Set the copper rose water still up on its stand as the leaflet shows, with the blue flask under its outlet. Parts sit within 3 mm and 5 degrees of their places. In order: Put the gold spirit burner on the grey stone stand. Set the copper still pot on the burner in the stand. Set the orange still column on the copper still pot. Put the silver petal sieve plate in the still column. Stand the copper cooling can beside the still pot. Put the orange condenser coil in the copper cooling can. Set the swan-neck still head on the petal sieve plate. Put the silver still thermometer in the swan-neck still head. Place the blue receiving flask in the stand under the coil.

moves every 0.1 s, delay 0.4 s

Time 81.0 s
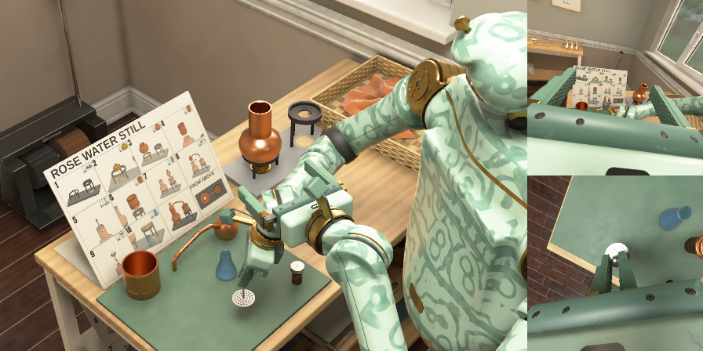C540 R489797518466594501504501600011e541754583 L504693479448506585585499552110e558737384

R504480552500511499500
R504481552500510499500
R504481552501510500500
R504482552501510500500
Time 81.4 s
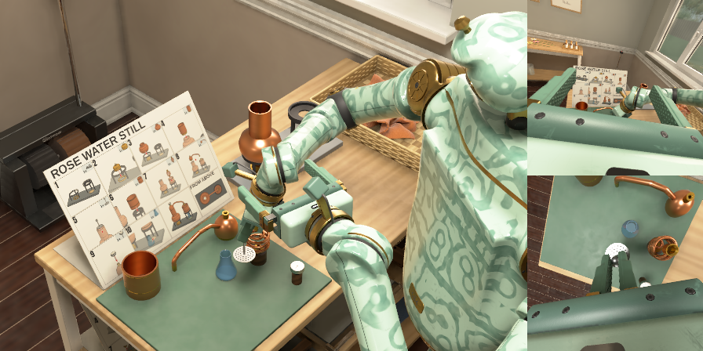C540 R489784541466594507521500598011e545742599 L504693479448506585585499552110e558737384

R504483552500510500500
R505483550500510500500
R504483550500510500500
R504483552500510500500
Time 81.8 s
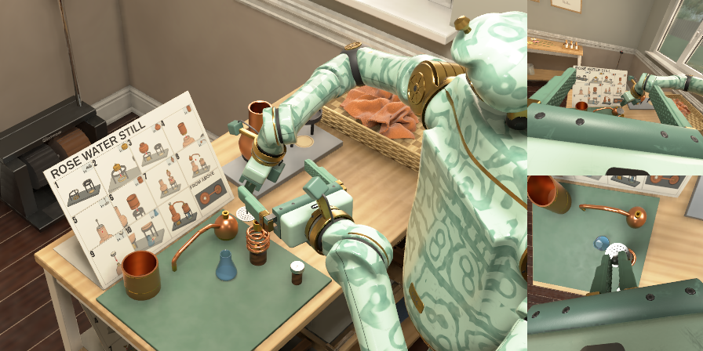C540 R491776564468594512536500593011e552722614 L504693479448506585585499552110e558737384

R505483553500510500500
R506485553500510500500
R506486553500510500500
R506487553500510500500
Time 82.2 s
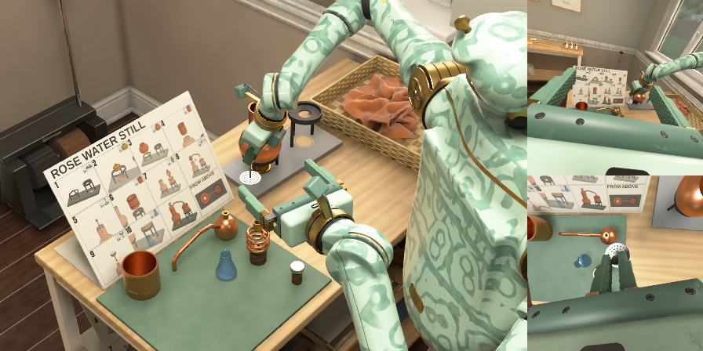C540 R492769586471594517550500587011e557684619 L504693479448506585585499552110e558737384

R506488553500510499500
R506490553501509499500
R505492552501507500500
R505495545
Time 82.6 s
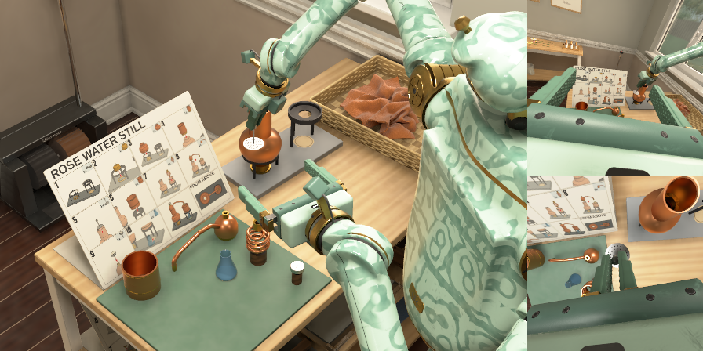C540 R494762610473594521562500578011e564667616 L504693479448506585585499552110e558737384

R504499534500502500500
R503502521
R501502509501500500500
hold
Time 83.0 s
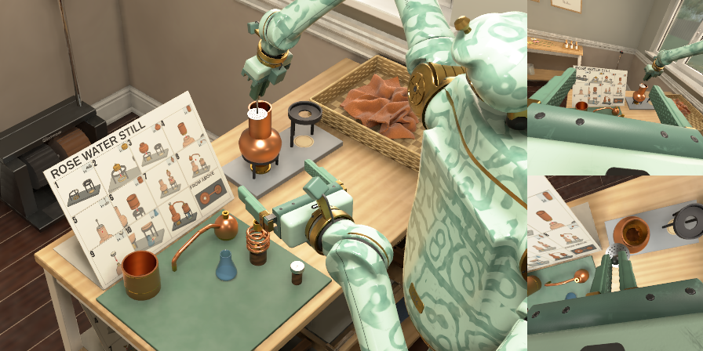C540 R496758633477594524572500570011e568664616 L504693479448507585585499552110e558737384

hold
R501499499
R501501500
R500505502
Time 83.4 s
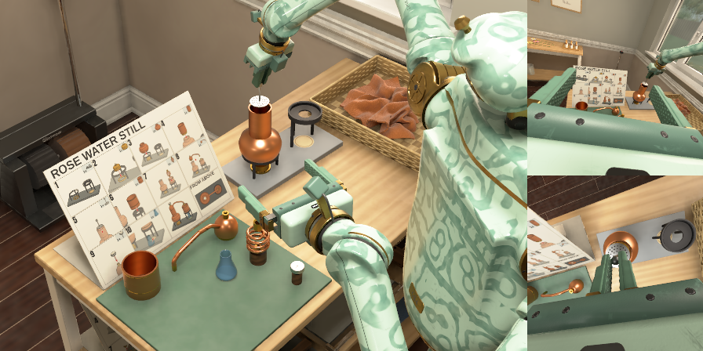C540 R497759643477594525573500568011e569667617 L504693479448507585585499552110e558737384

R500509502
R500510501
R501509501
R501508500
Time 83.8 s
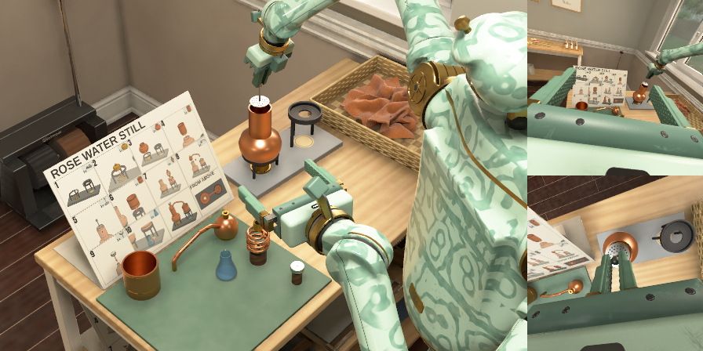C540 R497759643477594525573500569011e569666617 L504693479448507585585499552110e558737384

R500509499
R500512500
R500515500
R500517500
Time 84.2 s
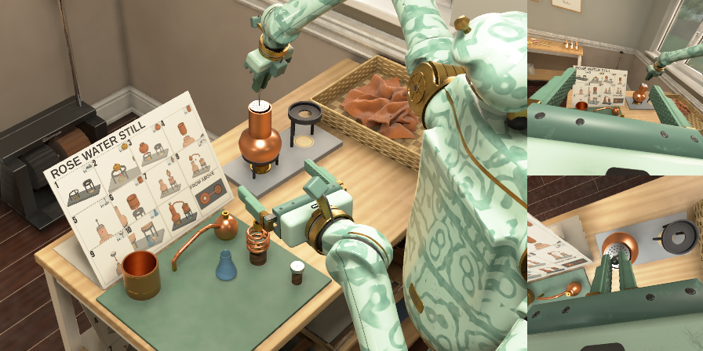C540 R497762644477594525573499569011e567669618 L504693479448507585585499552110e558737384

R500518500
R500516500
R500513500
R500510500
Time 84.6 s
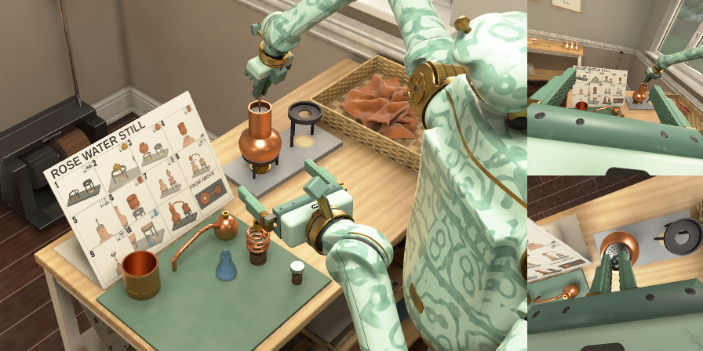C540 R497768644477594525573499569011e566672619 L504693479448507585585499552110e558737384

R501507500
R501503500
hold
hold
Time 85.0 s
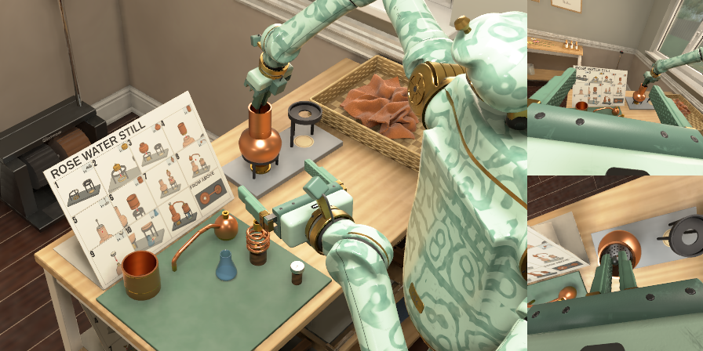C540 R497776644477594525573499569011e564677620 L504693479448507585585499552110e558737384

R500503500500500500510
R500503500500500500509
hold
hold
R500492499
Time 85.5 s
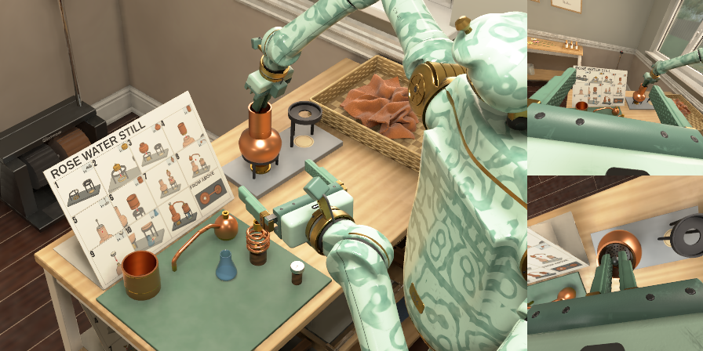C540 R497777644477594525573500568011e564677620 L504693479448506585585499552110e558737384

R500481499
R494480489500497500500
R484490470500494500500e499501500
R476499458500492500511e494512502
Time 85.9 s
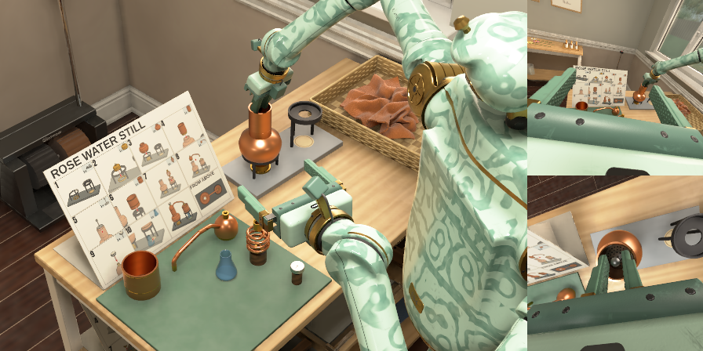C540 R497778644477594525573500568020e563678620 L504693479448507585585499552110e558737384

R473505454500490501500e492522504
R474509454500490501512e489529504
R474510454500491501500
R474511454500491501512
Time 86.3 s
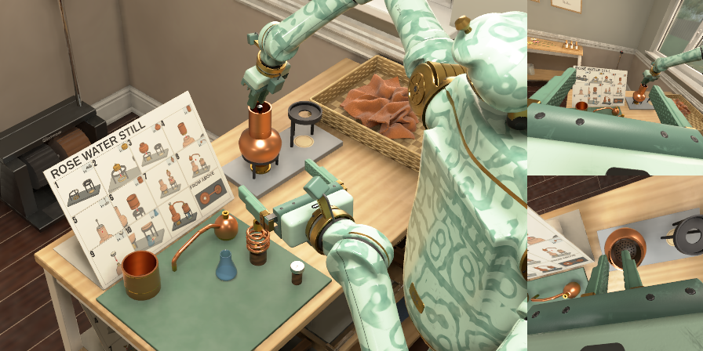C540 R494771638476594524570500572020e564675619 L504693479448507585585499552110e558737384

R473511454501490501500
R473511454501490501511
R474512455500491501500
R474512454500491502512
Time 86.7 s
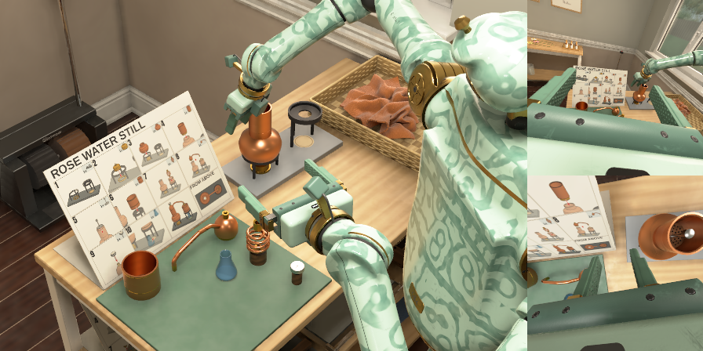C540 R484774620472594521560500580043e559687621 L504693479448507585585499552110e558737384

R474512454500490502500
R474513454501490501512
R475514455501491501500
R475514455500491501511
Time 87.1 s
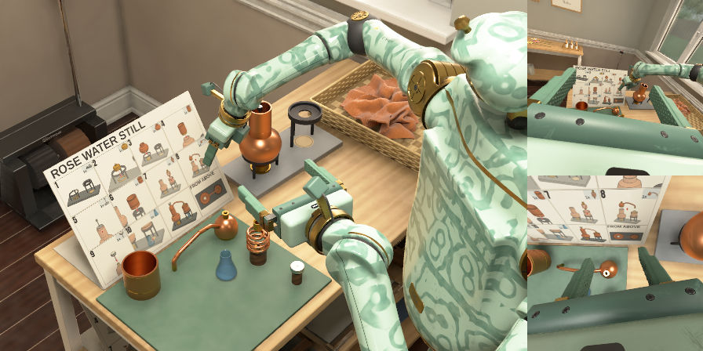C540 R472779600468593517548500588066e553713617 L504693479448507585585499552110e558737384

R475515455500491501500
R474515455500490502505
R474516456500490502500
R475517457500492501500
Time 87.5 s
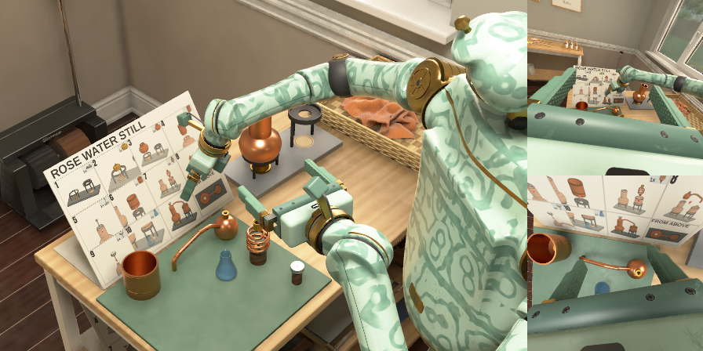C540 R460786577465593512533500594090e542730605 L504693479448507585585499552110e558737384

R476518458501493501500
R478517465500495501500
R483516475500498501500
R490512487
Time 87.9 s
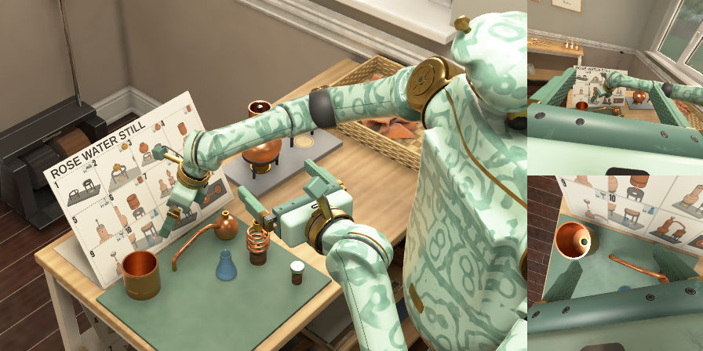C540 R450792559462592508521500598106e532740589 L504693479448507585585499552110e558737384

R497506496
hold
hold
hold
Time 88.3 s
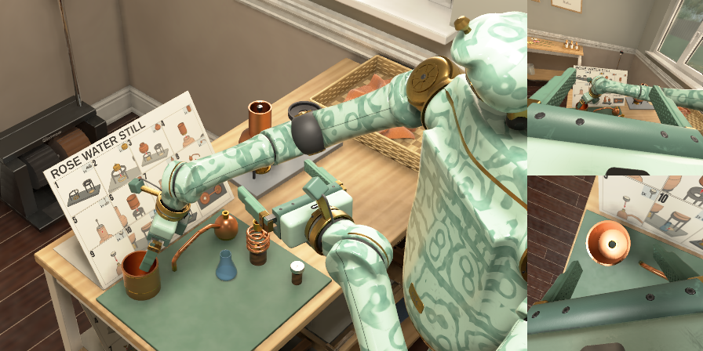C540 R440799542462592505512500599106e524743573 L504693479448507585585499552110e558737384

hold
hold
R500500501
hold
